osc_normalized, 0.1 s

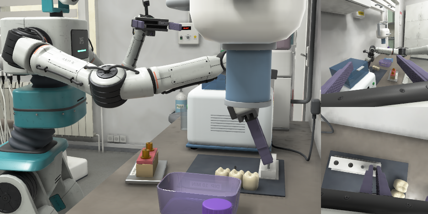R 696 -322 893, 37 -6 -93, -17 -98 0, 9. L 394 174 1230, 35 -93 -7, -93 -35 7, 128. Base. Camera 512 -1358 1203, -8 98 -17, 100 8 -1

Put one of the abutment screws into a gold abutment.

[0.000, 0.000, 0.022, 0.000, 0.000, 0.000, 1.00, 0.000, 0.000, 0.000, 0.000, 0.000, 0.000, -1.00, 0.000, 0.000, 0.000]
